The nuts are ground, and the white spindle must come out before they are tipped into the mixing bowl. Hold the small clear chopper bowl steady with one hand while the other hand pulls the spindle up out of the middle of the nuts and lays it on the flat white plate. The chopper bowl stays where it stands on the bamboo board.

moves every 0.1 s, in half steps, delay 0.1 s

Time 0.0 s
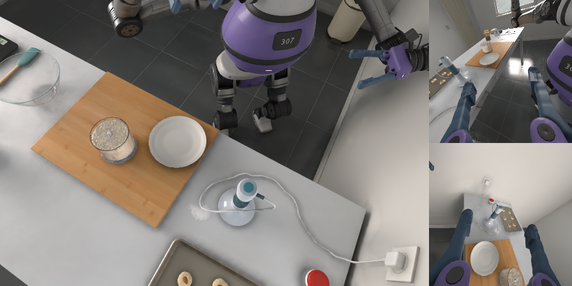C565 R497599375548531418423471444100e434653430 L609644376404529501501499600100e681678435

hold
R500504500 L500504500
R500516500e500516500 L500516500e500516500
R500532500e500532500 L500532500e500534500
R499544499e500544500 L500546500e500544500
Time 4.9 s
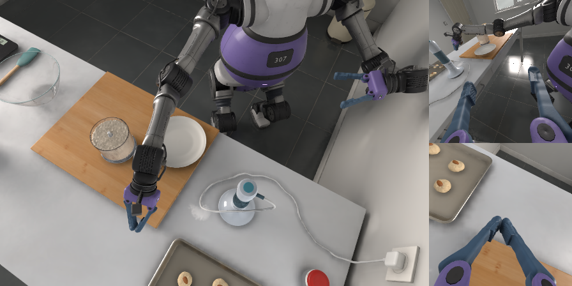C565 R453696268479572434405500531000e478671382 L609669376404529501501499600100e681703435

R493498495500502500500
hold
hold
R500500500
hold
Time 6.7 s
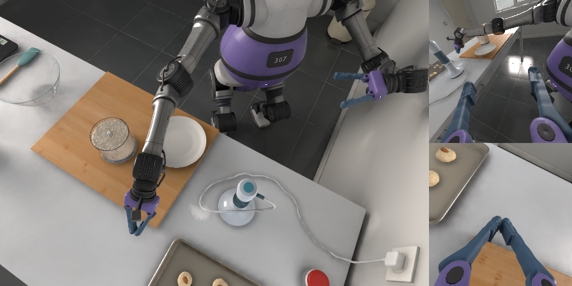C565 R453707268478572434405500532000e476673383 L609669376404529501501499600100e681703435

R509518516503500500500
R519508523504498499500
R530502530509496498500
R537502534512494495500
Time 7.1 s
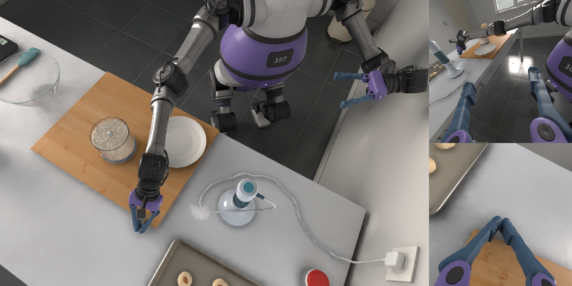C565 R456710272479573435405500531000e469677387 L609669376404529501501499600100e681703435

R542504537512492495500
R541504538510492499500
R541504538509492498500
R542504537509492498500
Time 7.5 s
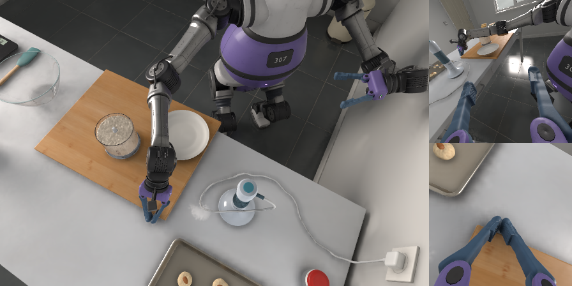C565 R464710279484578440403500526000e463679392 L609669376404529501501499600100e681703435

R542504537509492498500
R542504537507492499500e478498517
R541504538507490499500
R538504541507490499500
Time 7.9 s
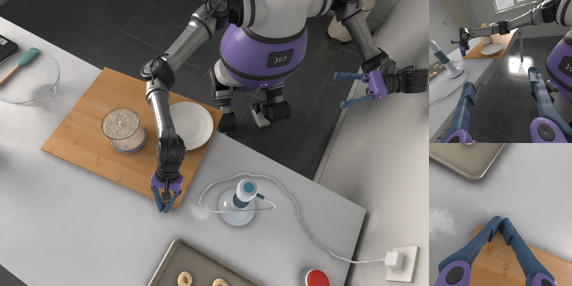C565 R473710287488581443402499520000e458679396 L609669376404529501501499600100e681703435

R536504543507492499500
R536504543507492499500
R536504543506492497500
R536504543506492497500
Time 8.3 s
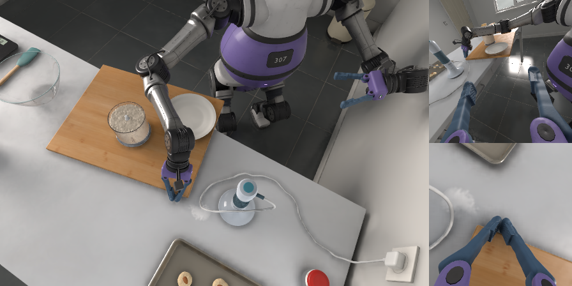C565 R480710295491583445401499515000e455679398 L609669376404529501501499600100e681703435

R535504541507492499500
R535502541506492500500
R535502541504492499500
R531502539504494499500
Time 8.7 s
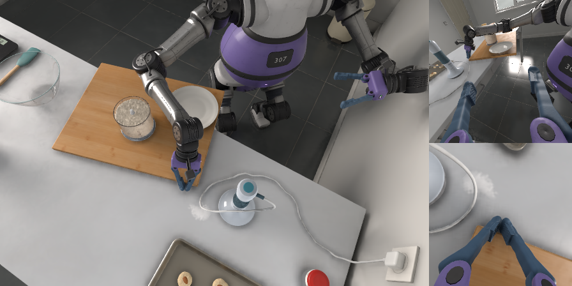C565 R488710305495585448400500508000e451679402 L609669376404529501501499600100e681703435

R527502532504494499500
R522502524504494499500
R512502513
hold
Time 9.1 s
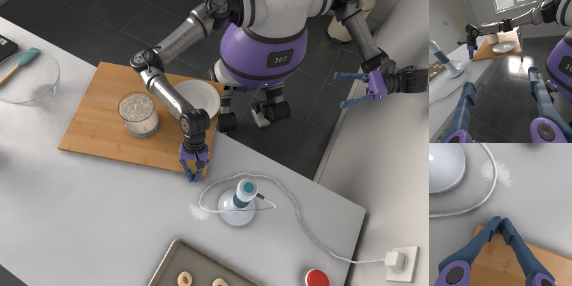C565 R493711311498586450400500505000e450679404 L609669376404529501501499600100e681703435

hold
R499486499
R497470494
R496448487
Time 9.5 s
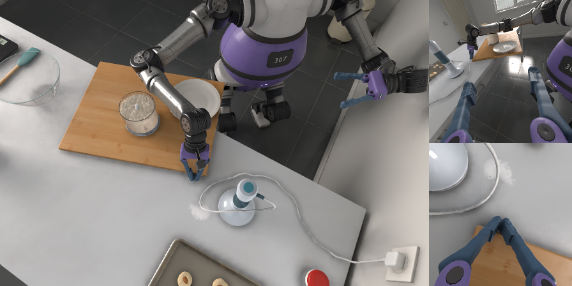C565 R494710311498587450400500504000e450679403 L609669376404529501501499600100e681703435

R489438483499502501500
R474436483499506501500
R457440485497510500500
R434444487494516500500
